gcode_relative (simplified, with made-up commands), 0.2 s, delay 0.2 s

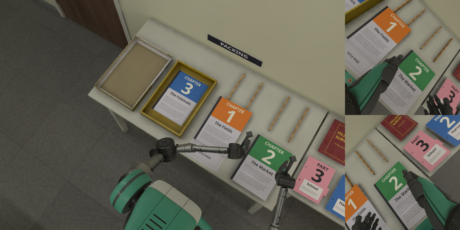R 600 -164 915, 5 79 -61, 49 -55 -68, 28, tips 56 104 74, 27 145 95, 4 149 107, -17 145 98, -40 124 85. L 585 -86 917, 28 -74 -61, -29 -67 68, 30, tips 56 -104 75, 27 -145 95, 5 -153 102, -18 -145 97, -40 -122 85. Base. Camera 65 -176 2639, 22 30 -93, 67 -74 -7

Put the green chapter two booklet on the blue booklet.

T1 G91 G1 X0.0 Y0.0 Z0.0 A0.0 B0.0 C0.0 S28.1
T2 G91 G1 X0.0 Y0.0 Z0.0 A0.0 B0.0 C0.0 S30.7
M100 (base) 0.6 0.7 0.1
